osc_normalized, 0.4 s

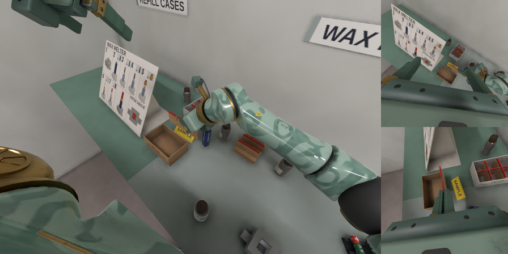R 441 249 1006, 15 68 -72, 98 -21 1, 2. L 338 370 1280, 69 17 -70, 22 -97 -2, 110. Base. Camera 138 42 1364, 59 36 -73, 52 -85 0

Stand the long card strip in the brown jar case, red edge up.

[-0.208, 0.294, -0.190, -0.008, 0.005, 0.000, 1.00, 0.000, 0.000, 0.000, 0.000, 0.000, 0.000, -1.00, 0.000, 0.000, 0.000]
